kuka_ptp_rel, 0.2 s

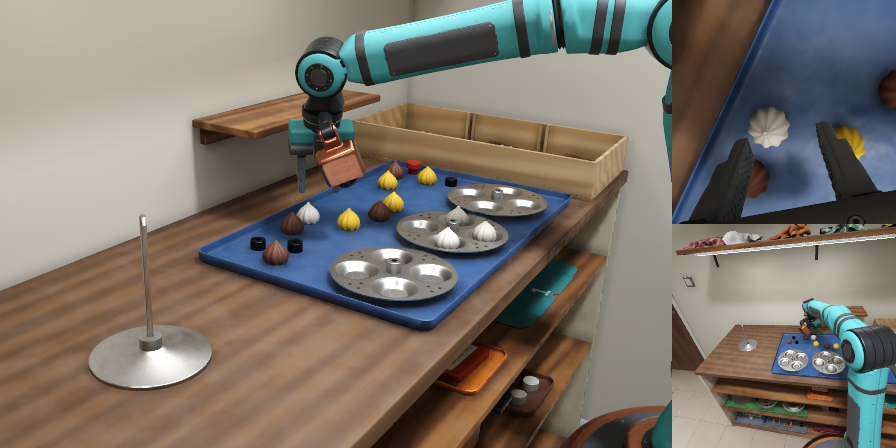R joints -29 11 94 -13 71 -108, 709 312 79, 17 -14 -98, -63 -77 0, 50. Camera -189 1239 492, 63 -69 -35, -73 -69 3

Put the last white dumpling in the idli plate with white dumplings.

PTP_REL {A1 -0.07, A2 0.73, A3 -0.62, A4 -0.01, A5 -0.12, A6 0.11}
